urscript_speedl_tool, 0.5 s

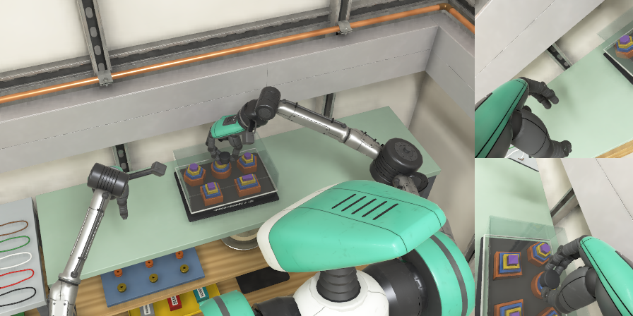R -33 1031 980, 0 100 0, -96 0 29, 22, tips 15 27 124, 24 63 125, 6 64 125, -10 43 56, -22 42 51. L -268 981 788, 0 100 0, 34 0 -94, 60, tips 15 -9 125, 24 -84 126, 6 -84 125, -10 -40 66, -22 -40 59. Base. Camera 1975, 0 73 69, 100 0 0

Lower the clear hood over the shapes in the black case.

speedl(in_tool([0.000, -0.001, 0.006, 0.00, 0.00, 0.05]), a=5) # right
rq_move(235) # right
set_thumb([0.000, 0.000, 0.000]) # right
set_index([0.000, 0.000, 0.000]) # right
set_middle([0.000, 0.000, 0.000]) # right
set_ring([0.000, 0.000, 0.000]) # right
set_little([0.000, 0.000, 0.000]) # right
speedl(in_tool([0.000, 0.000, 0.000, 0.00, 0.00, 0.00]), a=5) # left
rq_move(96) # left
set_thumb([0.000, 0.000, 0.000]) # left
set_index([0.000, 0.000, 0.000]) # left
set_middle([0.000, 0.000, 0.000]) # left
set_ring([0.000, 0.000, 0.000]) # left
set_little([0.000, 0.000, 0.000]) # left
set_base([0.000, 0.000, 0.000])
